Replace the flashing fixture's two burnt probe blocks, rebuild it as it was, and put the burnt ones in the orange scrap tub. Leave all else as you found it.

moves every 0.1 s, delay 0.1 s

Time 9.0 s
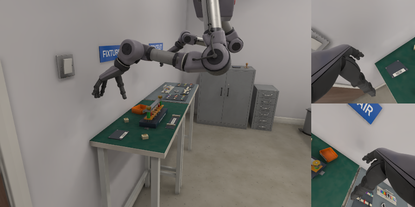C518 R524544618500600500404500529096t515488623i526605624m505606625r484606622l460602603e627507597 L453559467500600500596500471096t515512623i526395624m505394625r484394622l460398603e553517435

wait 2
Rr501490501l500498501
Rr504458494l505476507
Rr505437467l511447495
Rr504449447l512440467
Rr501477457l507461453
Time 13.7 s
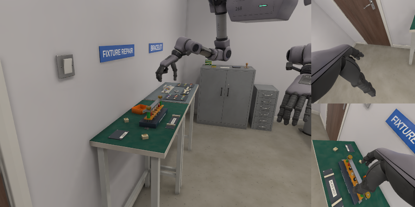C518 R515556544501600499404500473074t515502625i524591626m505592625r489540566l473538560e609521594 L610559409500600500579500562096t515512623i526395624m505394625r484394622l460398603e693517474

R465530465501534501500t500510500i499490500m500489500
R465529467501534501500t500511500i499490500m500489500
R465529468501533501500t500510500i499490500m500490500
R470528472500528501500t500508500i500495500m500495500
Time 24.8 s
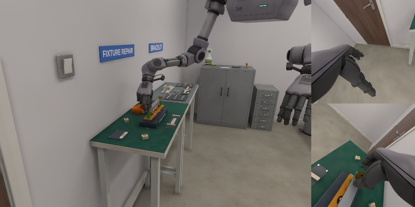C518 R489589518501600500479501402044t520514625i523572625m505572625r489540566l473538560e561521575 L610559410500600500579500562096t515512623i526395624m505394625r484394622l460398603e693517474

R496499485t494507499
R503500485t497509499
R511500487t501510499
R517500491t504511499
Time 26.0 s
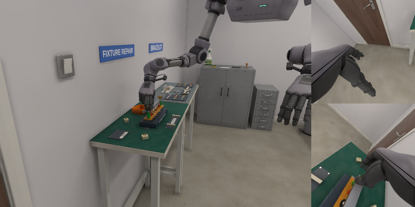C518 R492588517501600500479500402036t521521625i523572625m505572625r489540566l473538560e564522576 L611559409500600500579500562096t515512623i526395624m505394625r484394622l460398603e693517474

R484499493t495502499
R490500489t497506499
R498500486t499507499
R505500486t501506500
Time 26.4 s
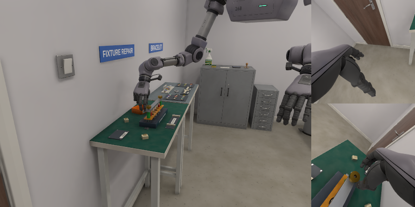C518 R485588515500600500479500402041t513516624i523572625m505572625r489540566l473538560e558520573 L610559410500600500579500562096t515512623i526395624m505394625r484394622l460398603e693517474

R512501489t502505500
R517501493t504504500
R520503501t505501500
R518503508t505497501
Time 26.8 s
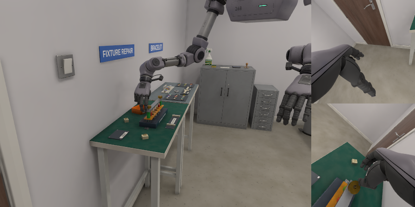C518 R488588510500600500480500402031t512526623i523572625m505572625r489540566l473538560e561521569 L610559409500600500579500562096t515512623i526395624m505394625r484394622l460398603e693517474

R511502513t503493501
R505502516t501491502
R498500517t498491501
R494499515t497493501
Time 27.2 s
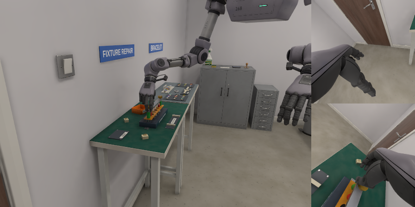C518 R493588514500600500479500402032t519525624i523572625m505572625r489540566l473538560e566523574 L610559409500600500579500562096t515512623i526395624m505394625r484394622l460398603e693517474

R493499514t496496500
R496499512t497499500
R498499507t499502500
Rt500503500
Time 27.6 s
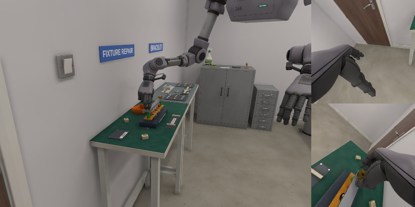C518 R491588520500600500479500402039t515518625i523572625m505572625r489540566l473538560e564522579 L610559409500600500579500562096t515512623i526395624m505394625r484394622l460398603e693517474

R500500500
hold
hold
hold
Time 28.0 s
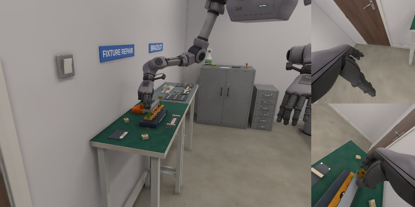C518 R491588521500600500479500402037t515521625i523572625m505572625r489540566l473538560e564522580 L610559409500600500579500562096t515512623i526395624m505394625r484394622l460398603e693517474

Rt500505500i500497500m500496500
R499499501t500506500i499493500m500495500
Rt500506500i500495500m500495500
R500499500t500506500i500495500m500495500
R500498500t500505500i500495500m500495500
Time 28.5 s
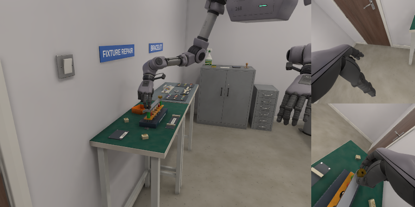C518 R491587521500600500479500402027t515526625i522567625m505568625r489540566l473538560e563522580 L610559409500600500579500562096t515512623i526395624m505394625r484394622l460398603e693517474

R500497500t500505498i500497499m500498499
R500497500t501514495i500494498m500495497r500500498l500500498
Rt502524492i499490497m500491496r500500497
Rt503525491i499488496m500489495l500500497
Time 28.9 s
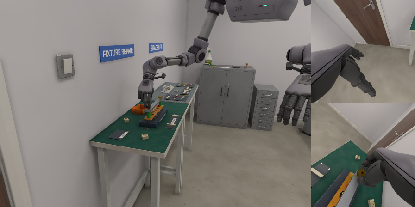C518 R491586521500600500479500402023t515528624i522566625m505566625r489540566l473538559e564522580 L610559409500600500579500562096t515512623i526395624m505394625r484394622l460398603e693517474

Rt503525491i499487496m500488495r500500497
Ri499486496m500487495r500500497l500500498
Rt503525491l500500498
R499498500t503526491m500486495r500500497l500500498
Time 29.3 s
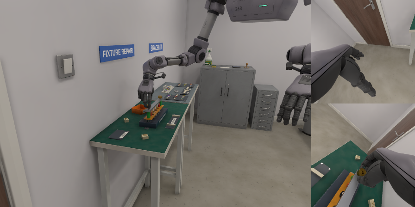C518 R491586521500600500479500402020t515530624i522565625m505566625r489540562l473538556e564522580 L610559409500600500579500562096t515512623i526395624m505394625r484394622l460398603e693517474

R499493500t503526490l500500498
R500489499500501500500t503527490r500501497l500501498
R502489495500505500500l500501498
R505492489500509500500
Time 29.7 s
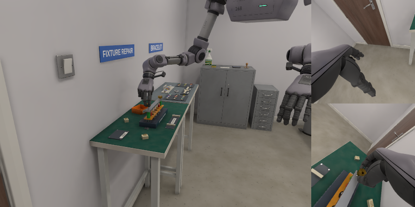C518 R491584521500600500479500402020t515530624i522565625m505565625r489540559l473538554e564522581 L610559409500600500579500562096t515512623i526395624m505394625r484394622l460398603e693517474

R507499484500513500500r500501499l500501498
R508506480500517500500
R509517479500518500500
R510528479500519500500t504527490i499486495r500501499l500501499
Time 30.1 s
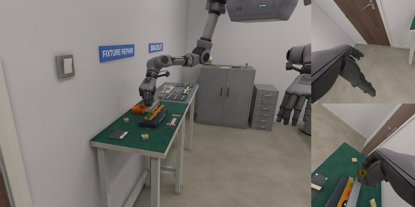C518 R493583514500600500461500408020t515530624i522565625m505565625r488541557l472539551e571524575 L610559409500600500579500562096t515512623i526395624m505394625r484394622l460398603e693517474

R509535479501519501500
R509538479501519501500
R508538481500516501500
R507537485500513501500
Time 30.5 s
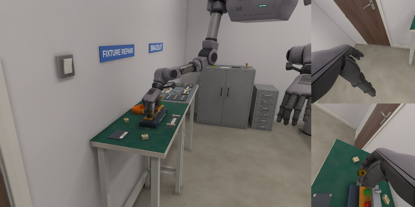C518 R497597505501600501436501423020t515529624i522564625m505565625r488542556l472540550e578524562 L610559409500600500579500562096t515512623i526395624m505394625r484394622l460398603e693517474

R504535491500508501500
R502530496500503500500
R500519501
R500510501
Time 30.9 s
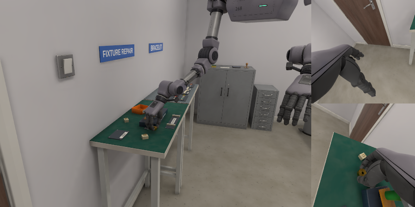C518 R499611501500600500427500432020t515529624i522564625m505565625r488542556l472540550e575522554 L610559409500600500579500562096t515512623i526395624m505394625r484394622l460398603e693517474

hold
hold
Rt503521493i499491497m500491496
Rt501507498i500497499m500497499
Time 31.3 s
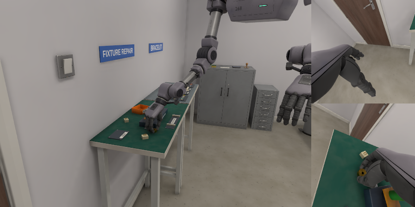C518 R499614501500600500427500432020t515529624i522564625m505564625r488542556l472540550e573522553 L610559409500600500579500562096t515512623i526395624m505394625r484394622l460398603e693517474

Rt500499500i500501500m500501500
hold
Ri500501500m500501500
Rt500500499i500501500m500501500
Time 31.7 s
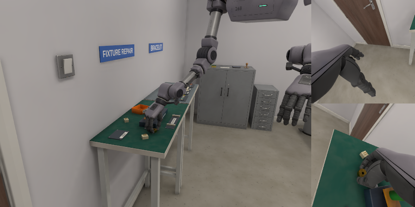C518 R499615501500600500427500432024t515527624i522565625m505566625r488542556l472540550e573522553 L610559409500600500579500562096t515512623i526395624m505394625r484394622l460398603e693517474

Rt500498500i500503500m500503500
Rt500493500i501507500m500507500r500499503l500499503
Rr500499505l500499504
Rt500496500i500504500m500503500r500499505l500499504
Rr500499506l500499505
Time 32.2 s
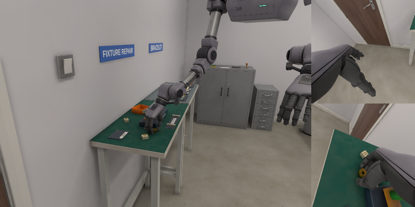C518 R499615501500600500427501432035t515521624i523571625m505572625r488541559l472539553e573522553 L610559409500600500579500562096t515512623i526395624m505394625r484394622l460398603e693517474

Rt500501500r500499505l500499504
Rr500499504l500499504
hold
R500498500
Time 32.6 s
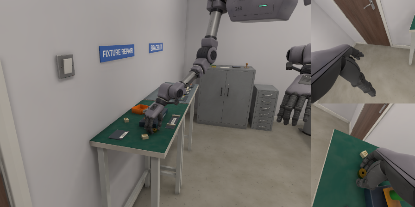C518 R499615501500600500427501432036t515521624i523572625m505573625r489540565l473538558e573522553 L610559409500600500579500562096t515512623i526395624m505394625r484394622l460398603e693517474

R500493500
R500487500
R500477500
R500468500
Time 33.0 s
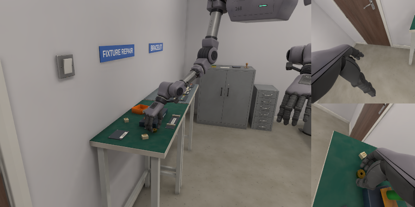C518 R499612501500600500427500432036t515521624i523572625m505573625r489540566l473538559e575522554 L610559409500600500579500562096t515512623i526395624m505394625r484394622l460398603e693517474

R500463500
R500461502500501500500
R501461509500505500500
R502462518500509500500
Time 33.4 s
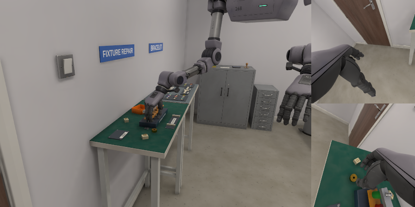C518 R499596501500600500426500432036t515521624i523572625m505572625r489540566l473538559e582524558 L610559409500600500579500562096t515512623i526395624m505394625r484394622l460398603e693517474

R503469530500515500500
R504476541500520500500
R505487546501523500500
R505495549501525500500
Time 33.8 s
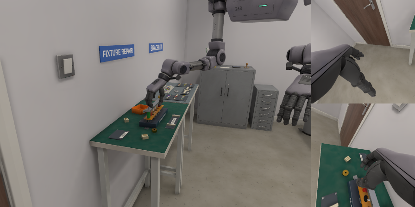C518 R501582514500600500414500449036t515521624i523572625m505572625r489540566l473538559e591526566 L610559409500600500579500562096t515512623i526395624m505394625r484394622l460398603e693517474

R505499550500525500500
R505500550500525500500
R505501551501526500500
R505501549501525500500
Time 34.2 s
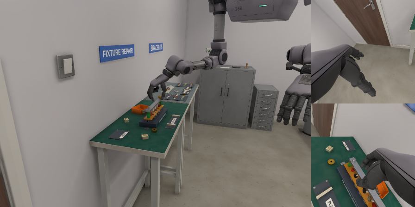C518 R503580532500600500402500480036t515521624i523572625m505572625r489540566l473538559e598525579 L610559409500600500579500562096t515512623i526395624m505394625r484394622l460398603e693517474

R505501550501525500500
R505501550501524500500
R505500548500524500500
R505500547500524500500
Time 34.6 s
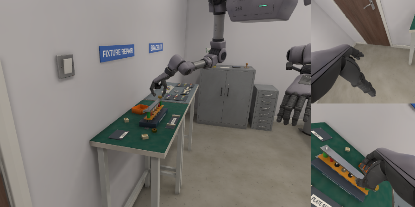C518 R505580557500600500403500523036t515521624i523572625m505572625r489540566l473538559e600523593 L610559409500600500579500562096t515512623i526395624m505394625r484394622l460398603e693517474

R504502539501520500500
R503504528501515500500
R502512517501509500500
R502519509500504499500
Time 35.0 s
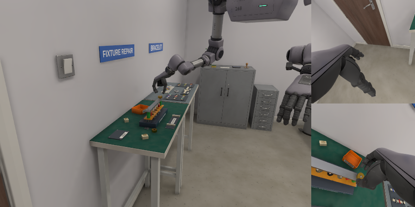C518 R507581574500600500414500551036t515521624i523572625m505572625r489540566l473538559e599520603 L610559409500600500579500562096t515512623i526395624m505394625r484394622l460398603e693517474

R501519503500501499500
R500514501
R500507499
R500502499
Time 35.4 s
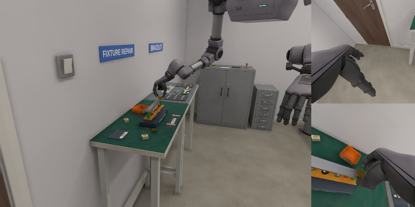C518 R508588577501600500416500554036t515521624i523572625m505572625r489540566l473538559e598521603 L610559409500600500579500562096t515512623i526395624m505394625r484394622l460398603e693517474

hold
hold
R500500500500498500500t500503500i500498500m500497500
R500500500500496500500t500506500i499494500m500493500
R500500500500496500500t500509500i499491500m500491500
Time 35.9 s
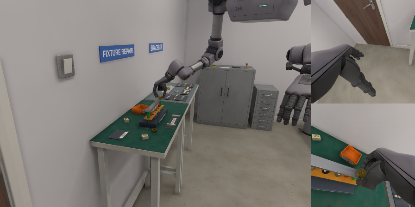C518 R508589577501600500416500554036t515521624i523572625m505572625r489540566l473538559e598521603 L610559409500600500579500562096t515512623i526395624m505394625r484394622l460398603e693517474

R500500500500494500500t500504500i500496500m500495500
R500500500500486500500t500501500i500496500m500501500
R500500500500476500500t501504499i500499500m500498499
R500500501500465500500t501513497i500495499m500493498r500500498l500500498
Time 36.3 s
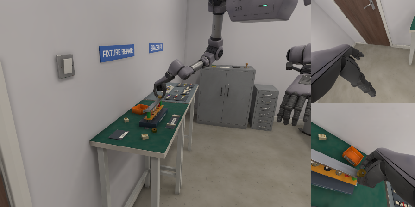C518 R508589576501600501409500541024t515527624i522566625m505566626r489540566l473538559e599519606 L610559409500600500579500562096t515512623i526395624m505394625r484394622l460398603e693517474

R501500501499457500500t501521493i499491497m500489496r500500497
R500499502499453500500t500522493i499490497l500500497
R500499502500453500500t500522493i499490497m500489496r500500497
R499499502500454500500r500500497l500500498
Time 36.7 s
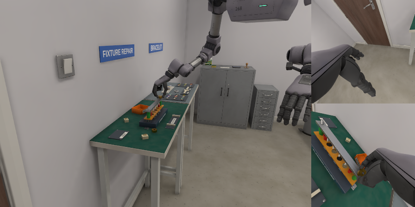C518 R508589576501600501402501483020t516529624i522564625m505565625r489540563l473538557e597512621 L610559409500600500579500562096t515512623i526395624m505394625r484394622l460398603e693517474

R499499502499456500500l500500498
R499499502499457500500r500500497l500500498
R498499502500457499500
R498499502500461499500m500489496r500501497l500501498
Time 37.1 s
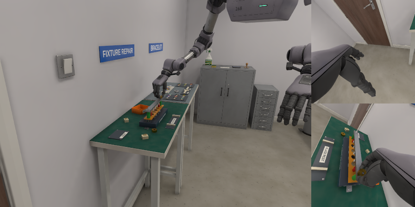C518 R509589577500600501433500425020t516529624i522564625m505565625r489540560l473538555e584503633 L610559409500600500579500562096t515512623i526395624m505394625r484394622l460398603e693517474

R498499501500467499500
R498499501499477500500
R497499500499489500500t499521493r500501499l500501498
hold
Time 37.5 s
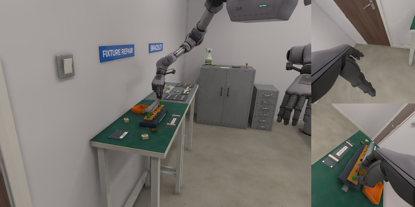C518 R509589577500600500475500403020t516529624i522564625m505565625r488541557l473539553e571497636 L610559409500600500579500562096t515512623i526395624m505394625r484394622l460398603e693517474

hold
R497499500r500501499l500501499
R497499499t499511497i500495499m500494498
R496499497t501500500i500499500m500499500r500499500l500500501
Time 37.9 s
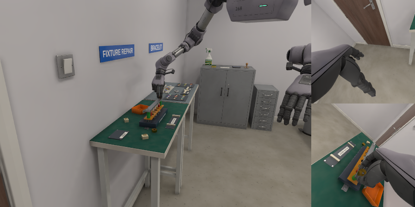C518 R509589577500600500477500403020t516529624i522564625m505565625r488542556l472540551e570497636 L610559409500600500579500562096t515512623i526395624m505394625r484394622l460398603e693517474

R493499495t500499500i500501500m500501500r500499501l500499501
R488500492
R485500489t498502499i500502500m500502500
R486500486t499504499i500502500m500502500
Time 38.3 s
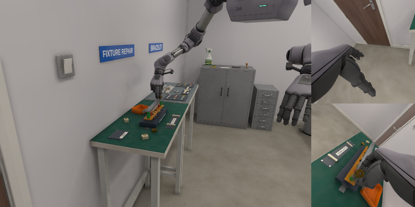C518 R505589575500600501478501403029t517521625i522565625m505566625r488541557l472539552e570499634 L610559410500600500579500562096t515512623i526395624m505394625r484394622l460398603e693517474

R491500484t500504499i500505500m500505500
R498500483t501503499i501506500m500506500r500499504l500499504
R506501484t502503499r500499505
R513501487i500503500r500499506l500499505
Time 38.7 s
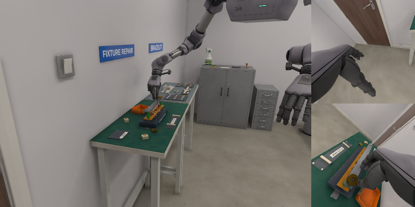C518 R502589570499600500478500402036t512519624i523570625m505571625r488541559l473539554e568503629 L610559410500600500579500562096t515512623i526395624m505394625r484394622l460398603e693517474

R517501493t505503499r500500505l500499504
R520502501t507500500r500500504l500499504
R518502508t506496501
R512502513t505492502l500500501
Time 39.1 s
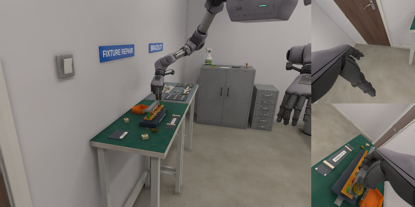C518 R508588567499600500478500402028t515529622i523572625m505572625r489540565l473537559e573505629 L610559409500600500579500562096t515512623i526395624m505394625r484394622l460398603e693517474

R503502516t502490502
R495501516t499489502
R489501512t496490502
R484500507t494492501
